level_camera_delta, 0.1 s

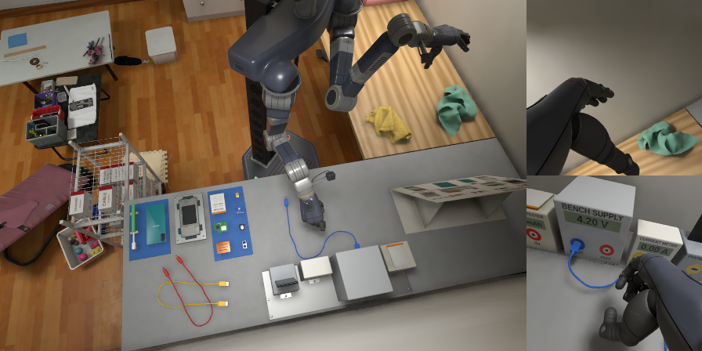R 211 1063 310, 45 89 1, 3 0 -100, 16, tips 17 25 107, 17 69 108, 6 43 74, -10 40 66, -21 39 59. L 597 731 762, 49 87 9, -85 50 -16, 96, tips 15 12 123, 21 -106 124, 4 -106 125, -13 -107 122, -28 -104 102. Base. Camera 1157, -1 91 41, 100 1 0

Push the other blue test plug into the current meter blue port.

R483500507500481500501t501499500i500500500m500500500r500500499l500500500 L500500500 B500500500
